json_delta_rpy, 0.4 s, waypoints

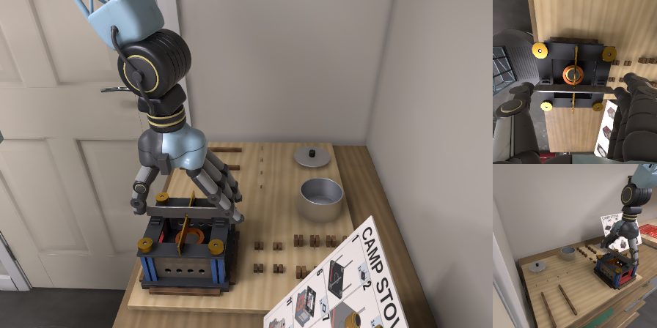R 559 55 163, 4 0 -100, 99 -13 3, 151, tips 0 -89 176, 30 95 176, 0 86 179, -30 102 174. Base. Camera 646 -483 634, 5 81 -58, 100 -7 -2

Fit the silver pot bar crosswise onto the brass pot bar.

{"arm": {"position": {"x": 0.1, "y": 0.1, "z": -9.3}, "grip": 0.90, "thumb": {"thumb_x": 0.0, "thumb_y": 9.7, "thumb_z": 3.1}, "index": {"index_x": 0.0, "index_y": 0.1, "index_z": -0.1}, "middle": {"middle_x": 0.0, "middle_y": -15.4, "middle_z": 4.2}, "ring": {"ring_x": 0.0, "ring_y": 6.0, "ring_z": -4.2}}, "base": {"forward": -0.2, "left": 0.0, "turn_left": -0.1}}
